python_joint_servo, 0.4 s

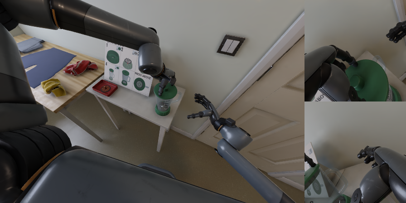R joints -9 58 -32 126 0 -5 120, 477 -99 127, 17 94 -28, 98 -18 0, 96, tips 18 -24 118, 31 121 113, 6 123 115, -20 122 111. L joints 120 67 -114 117 -99 41 -120, 499 55 202, 0 -1 -100, -93 35 -1, 54, tips 16 2 124, 28 -93 125, 6 -44 75, -13 -40 67. Torso joints 631. Base. Camera 119 21 578, 58 16 -80, 27 -96 0
right.servo_j([-0.162, 1.009, -0.567, 2.198, -0.002, -0.083, 2.093])
right.gripper.move(0.096)
right.move_thumb(0.018, -0.024, 0.118)
right.move_index(0.031, 0.121, 0.113)
right.move_middle(0.006, 0.123, 0.115)
right.move_ring(-0.020, 0.122, 0.111)
left.servo_j([2.090, 1.170, -1.989, 2.040, -1.734, 0.714, -2.092])
left.gripper.move(0.054)
left.move_thumb(0.016, 0.002, 0.124)
left.move_index(0.028, -0.093, 0.125)
left.move_middle(0.006, -0.044, 0.075)
left.move_ring(-0.013, -0.040, 0.067)
torso.move(0.631)
base.move(0.000, 0.000, 0.000)

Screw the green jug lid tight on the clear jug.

right.servo_j([-0.161, 1.010, -0.567, 2.198, -0.001, -0.084, 2.094])
right.move_thumb(0.017, -0.030, 0.114)
right.move_middle(0.006, 0.123, 0.114)
left.servo_j([2.103, 1.168, -1.986, 2.048, -1.734, 0.745, -2.063])
left.gripper.move(0.068)
left.move_thumb(0.018, 0.012, 0.122)
left.move_index(0.029, -0.106, 0.123)
